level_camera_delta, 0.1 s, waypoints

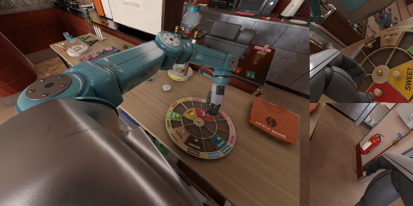R 490 319 -274, 0 100 0, 95 0 31, 96, tips 15 -12 123, 21 106 124, 4 106 125. L 272 434 306, 0 100 0, 12 0 99, 26, tips 15 -26 125, 24 -67 126, 6 -67 125. Base. Head 52 52. Camera 522, 0 78 62, 100 0 0

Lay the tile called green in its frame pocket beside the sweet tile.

R500500500t500500500 L500501500500499500499t500499500i501501500m500500500 B498509495 E499500
